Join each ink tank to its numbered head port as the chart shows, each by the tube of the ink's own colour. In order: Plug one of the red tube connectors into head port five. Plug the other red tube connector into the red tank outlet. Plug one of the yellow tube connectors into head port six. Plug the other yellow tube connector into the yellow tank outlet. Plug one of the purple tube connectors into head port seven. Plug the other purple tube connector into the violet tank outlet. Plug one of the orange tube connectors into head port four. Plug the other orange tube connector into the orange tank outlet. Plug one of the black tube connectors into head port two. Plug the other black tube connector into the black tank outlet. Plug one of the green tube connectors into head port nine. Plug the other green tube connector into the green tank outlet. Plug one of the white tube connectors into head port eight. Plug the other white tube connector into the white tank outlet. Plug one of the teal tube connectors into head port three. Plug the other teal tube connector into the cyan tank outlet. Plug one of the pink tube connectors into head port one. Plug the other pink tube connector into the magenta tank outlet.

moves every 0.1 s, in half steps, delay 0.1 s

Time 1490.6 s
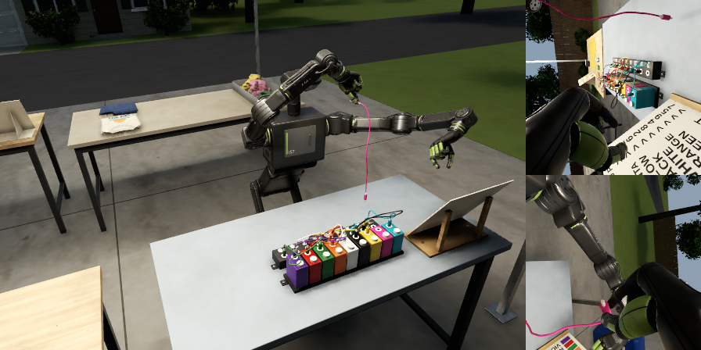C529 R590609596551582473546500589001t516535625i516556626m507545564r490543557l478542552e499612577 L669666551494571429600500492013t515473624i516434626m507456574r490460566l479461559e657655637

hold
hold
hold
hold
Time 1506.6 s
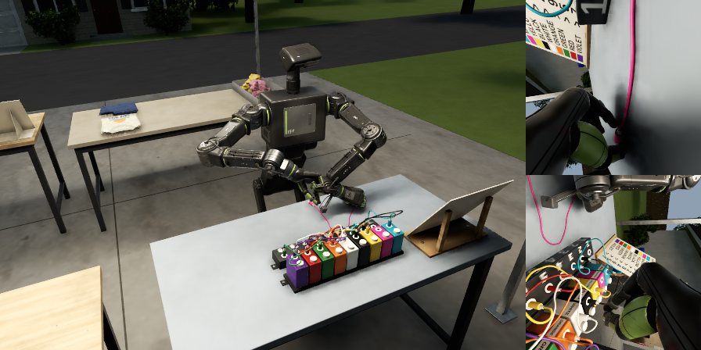C529 R544677517540570441582500557000t515538623i519549625m506544568r490541561l479540555e443649567 L603731588547563562420500560012t514472625i515433626m507456574r490460566l479461559e614651597

Li501506500
Lt501494500i501507500
Lt501494499i501508499
Lt500494499i501509499
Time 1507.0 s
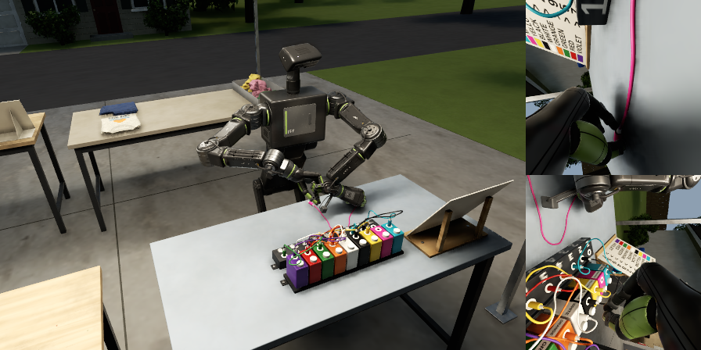C529 R544677517540570441582500557000t515538623i519549625m506544568r490541561l479540555e443649567 L603731587547563562420500560005t514467625i515437626m507456574r490460566l479461559e614651597

Lt500498500i501507499
Lt501494498i502510497r500500499
Lt502488496i503515495m500500497r500500497l500500498
Lt502483494i503519493l501500497
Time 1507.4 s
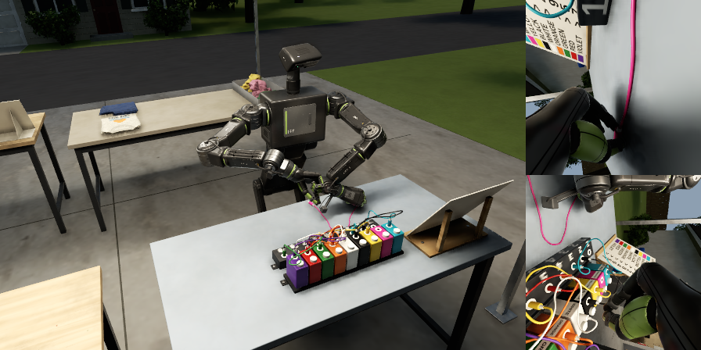C529 R544677517540570442582500557000t515538623i519549625m506544568r490541561l479540555e443649567 L603731587547563562420501560001t514464625i515440627m507456574r490460566l479461559e614651597

Lm500500497r500500497
Li504519493m500500497r500500497l501499497
Lm500500497
Lm500500497r500500497l500500498
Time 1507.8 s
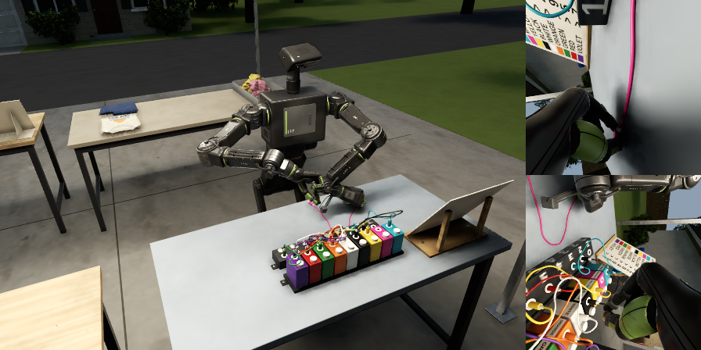C529 R544677517540570442582500557000t515538623i519549625m506544568r490541561l479540555e443649567 L603731587547563562420501560000t515463624i516441626m507456570r491460562l480461556e614651597

Lm500500497r499500497l500500498
hold
Lm500500497r500499498l500499498
hold
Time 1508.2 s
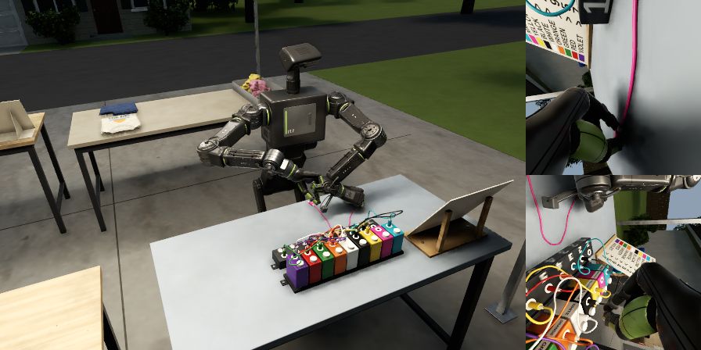C529 R544677517540570441582500557000t515538623i519549625m506544568r490541561l479540555e443649567 L603730588547563562420501560000t515463624i518441627m507456566r490460559l479460553e614651597

hold
L499502503t503484494m500499498r499499499l500499499
L499498503
hold
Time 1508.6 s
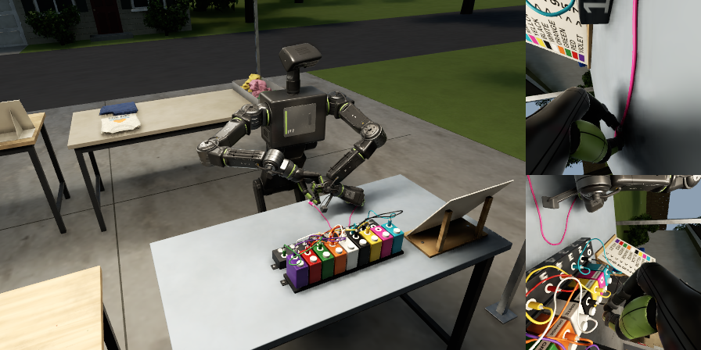C529 R544677517540570442582500557000t515538623i519549625m506544568r490541561l479540555e443649567 L603730588547563562420501560000t515463624i518441627m507455563r490459557l479459552e614651597

Lr500499499l500499499
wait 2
Lt502492498i500510497
Lt500501500i500501500l500501500
Lt500502500i500498500
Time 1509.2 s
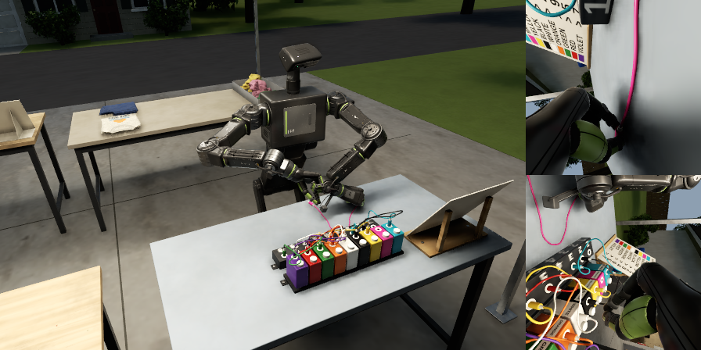C529 R544677517540570441582500557000t515538623i519549625m506544568r490541561l479540555e443649567 L603730588547563562420501560000t515463624i518441627m507455563r490458556l478458551e614650597

Lt500503500i501496500
Ri499501500 Lt500506499i499493499m500501503r500501502l501500501
Lt500506500m500501507r500503503l501501503
Lt500503500i498495499m500502507r500501506l501502506
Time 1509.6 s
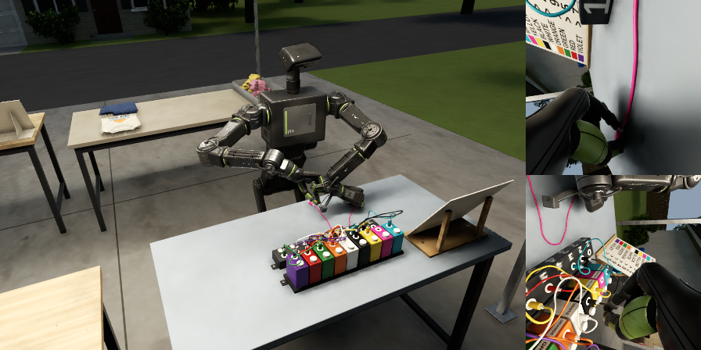C529 R544677517540570441582500557000t515538623i518549625m506544568r490541561l479540555e443649567 L603730588546563562420500560005t515467624i518438626m507455563r490458557l478459551e614650597

Li498500499m499500506r500501504
Ri500502500 L501500502i498502500m499500505r500500503
L501504502m500500502r500500502l500500502
L501506502m500500502r500500502
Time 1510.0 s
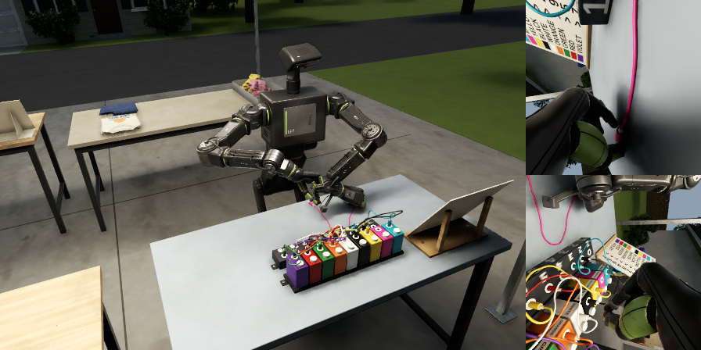C529 R544677517540570442582500557000t514538623i518549625m506544568r490541561l479540555e443649567 L603731588546563562420500560010t515470624i516434625m506457572r490460562l479461557e614650597

Ri500502500 Lr500500502l500500502
Ri500502500 L501502504i500502500r500500502
Ri500502500 Lr500500502
Ri500502500 Li500502499
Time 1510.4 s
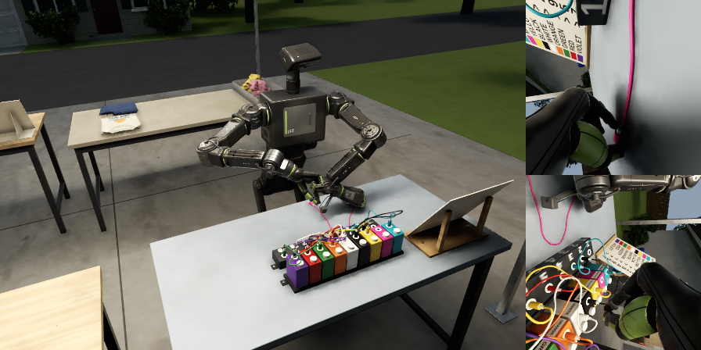C529 R544677517540570441582500557000t514538623i518549625m506544568r490541561l479540555e443649567 L603731587547563562420501560009t514470624i515435626m506457574r490460565l478461559e614651597

Ri500502500
Ri500502500 L501500504t502500500
Ri500502500 L501498504
Ri500502500 Li500502500
Ri500502500 Li500501500
Ri500502500 Li500499500
Ri500502500 Li500499500
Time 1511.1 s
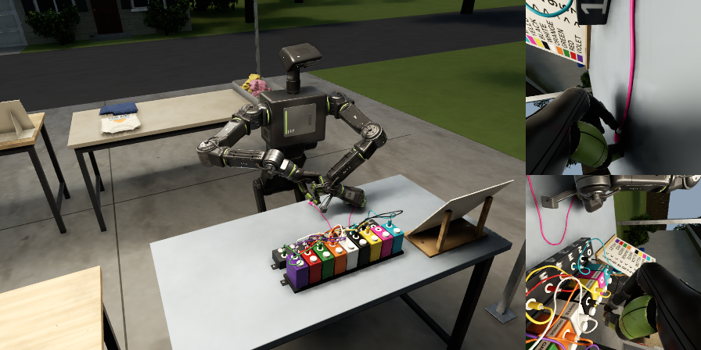C529 R544677517540570442582500557000t514538623i518549625m506544568r490541561l479540555e443649567 L603731588546563562420500560008t515470624i515437625m506457574r490460566l478461559e614651597

Ri500502500 Lt501496500i500504500
Ri500502500 Li500504500
Ri500502500 Lt500495500i500504500
Ri500502500 Lt500495500i500505500
Ri500502500
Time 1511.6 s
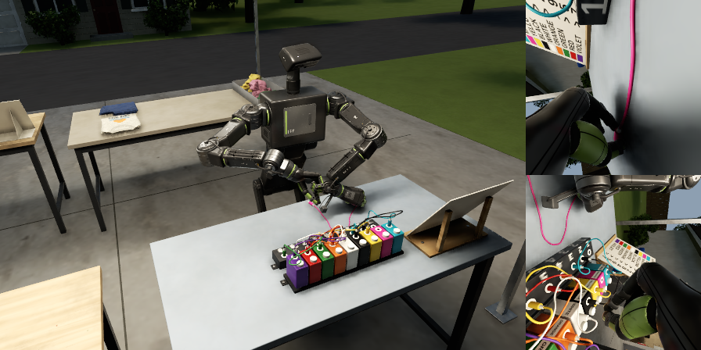C529 R544677517540570442582500557000t514538623i518549625m506544568r490541561l479540555e443649567 L603731588546563562420500560003t515466624i515440625m506457574r490460566l478461559e614651597

Ri500502500 Lt500499500i500502500
Ri500502500 Lt501493497i501507497m500500499r500500499
Ri500502500 Lt502487495i502512495m500500497r500500497l501500497
Ri500502500 Li502513495
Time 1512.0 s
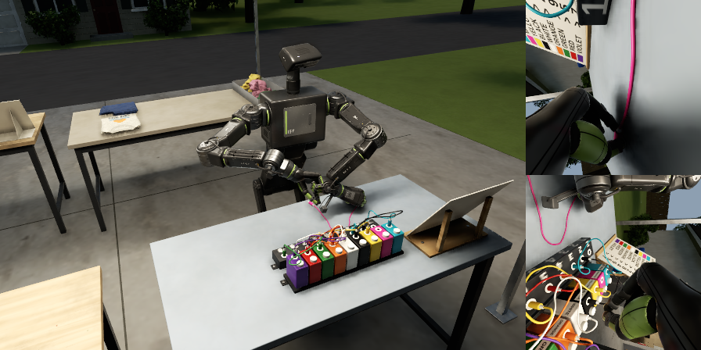C529 R544677517540570442582500557000t514538623i518549625m506544568r490541561l479540555e443649567 L603731588546563562420500560001t515465624i516441625m506457573r490460565l478461559e614651597

Ri500502500 Lt501493498i501508497m500500497r500500497
Ri500502500 Lt501492498i502510497m500500497r500500497l501499498
Ri500502500 Lt501490497i502511496m500500497l501499498
Ri500502500 Lt501491498i502510497m500500497r500500497l500500498
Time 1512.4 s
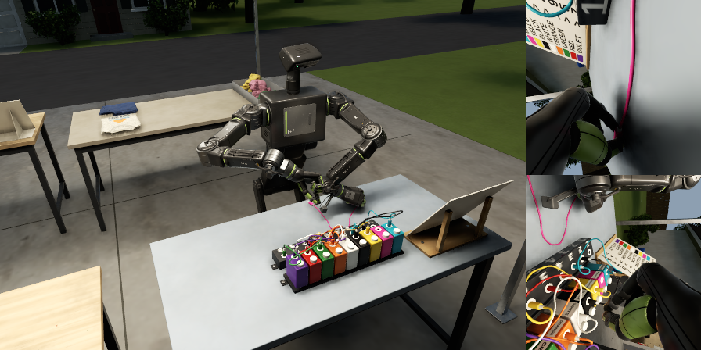C529 R544677517540570442582500557000t514538623i519549625m506544568r490541561l479540555e443649567 L603731588546563562420500560000t515464624i516441625m506456569r490460561l479460555e614651597

Ri500502500 Lt501490497i502511496m500500497l500500498
Ri500502500 Lt501488496i502513495m500500497r500499497l500500498
Ri500502500 Lt501487495i502514495m500500497l500499498
Ri500502500 Lt502486495i503515495m500500497
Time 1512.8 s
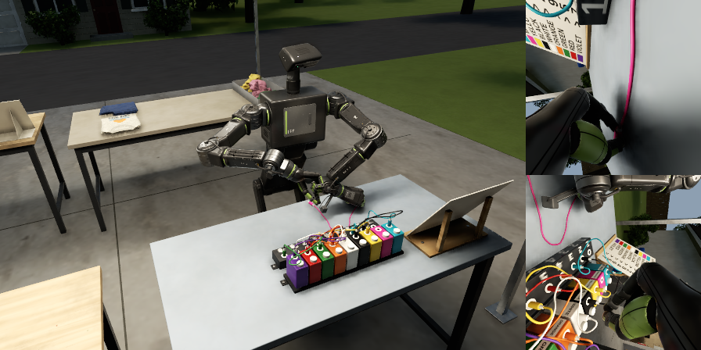C529 R544677517540570442582500557000t514538623i519549625m506544568r490541561l479540555e443649567 L603731588546563562420500560000t515464624i516442625m506456566r490460558l479460553e614651597

Ri500502500 Lt502488496i502513495m500499498r500499499l500499499
Ri500502500 Lt502486495i502515494m500499498l500499499
Ri500502500 L501490502r499499499
Ri500502500 L501468502t502488496i502513495r499499499
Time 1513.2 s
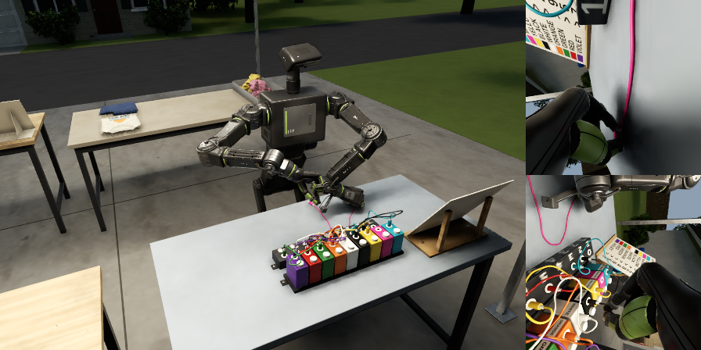C529 R544677517540570442582500557000t514538623i519549625m506544568r490541561l479540555e443649567 L603731588546563562420500560000t515464624i516442625m506455563r490459557l478459551e614651597

Ri500502500 L503450501497500503500t501493498i501508498
Ri500502500 L504440499492498507500t501495498i501506498r500499499e526452505
Ri500502500 L507442495483498513500m500500501r500499500e534448511
Ri500502500e502504499 L511450489476498516500l500500501e541444517
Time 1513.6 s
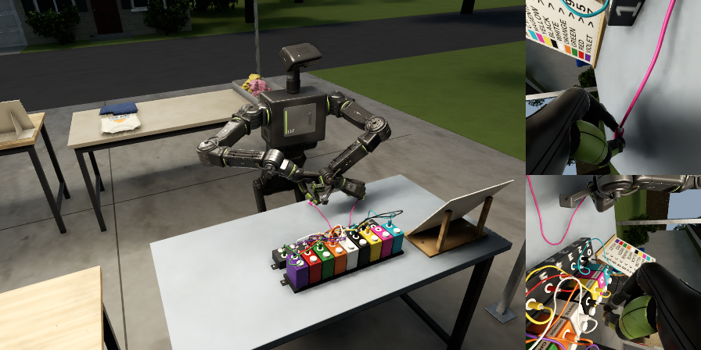C529 R544677517540570442582500557000t514538623i519549625m506544568r490541561l479540555e443649567 L603720587543568559419500559001t515465624i516442625m506455563r490458556l478458551e618644598

Ri500502500 L515458488473496519500t501493498e540442521
Ri500502500 L514458486472496521500e540440526
Ri500502500 L513460489472498521500e544452532
Ri500502500 L512460487471498519500t501494499m500500501
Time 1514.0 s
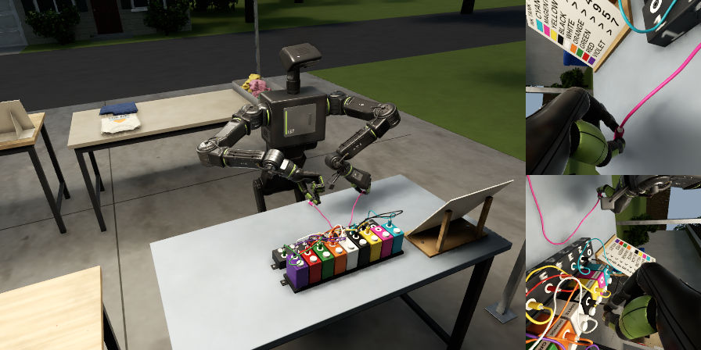C529 R544677517540570442582500557000t514538623i519549625m506544568r490541561l479540555e443649567 L605712583531584544418500557001t515465624i516442625m506455563r490457557l478458552e627631603

Ri500502500 L513460489471496519500
Ri500502500 L513460489469496520500
L513462489469496520500
L513462489471498519500
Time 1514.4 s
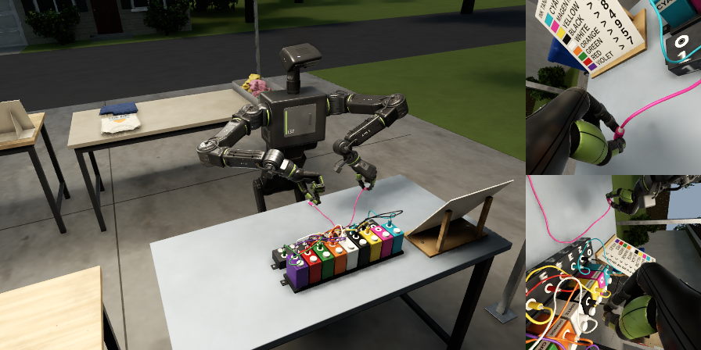C529 R544677517540570442582500557000t514538623i519549625m506544568r490541561l479540555e443650567 L607704579516596524417500555002t515465624i516442625m506455564r490457557l478458552e638624612

L514462491471498519500
L513462489468496518500
L515464488468496518500
L514466486469498520500
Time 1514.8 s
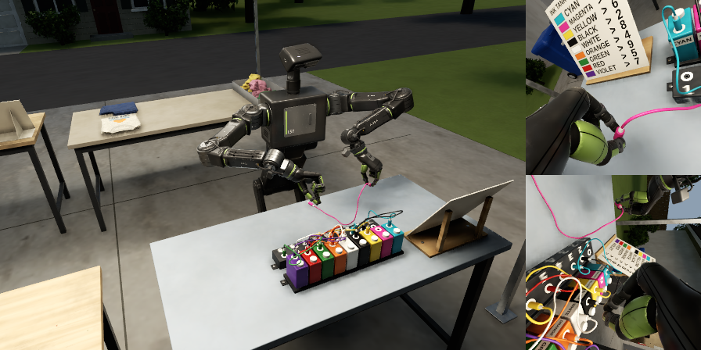C529 R544677517540570442582500557000t514538623i519549625m506544568r490541561l479540555e443650567 L609696575502600502415500553002t515465624i516442625m506455564r490457557l478458552e648621623

L513474484470496518500
L516484479470496518500
L515496473468496518500
L515506466468494518500t500492498
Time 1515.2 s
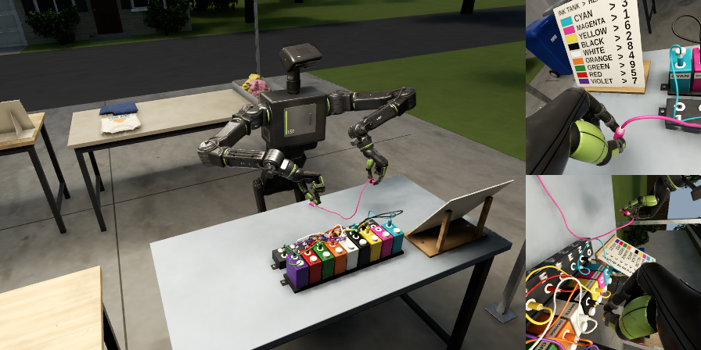C529 R544677517540570441582500557000t514538623i519549625m506544568r490541561l479540555e443650567 L612692570488597479414500551002t515465624i516442625m506455564r490457557l478458552e655623634

L517516461470494518500
L520524456470494516500
L519530454468494516500t501492497i501508497m500500499l501500500
L518534452468494516500t502490497i502510497l501500499
